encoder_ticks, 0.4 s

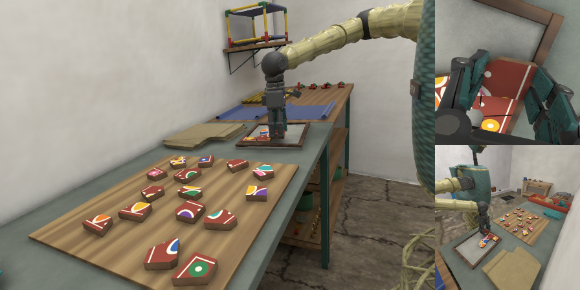R joints 107 77 62 131 85 79 -126, 523 -366 62, 0 0 -100, 0 100 0, 58. Torso joints 610. Base. Camera 328 579 344, 41 -86 -31, -91 -38 -13
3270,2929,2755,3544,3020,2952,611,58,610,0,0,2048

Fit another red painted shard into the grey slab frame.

3263,2927,2748,3542,3010,2942,613,46,610,0,0,2048
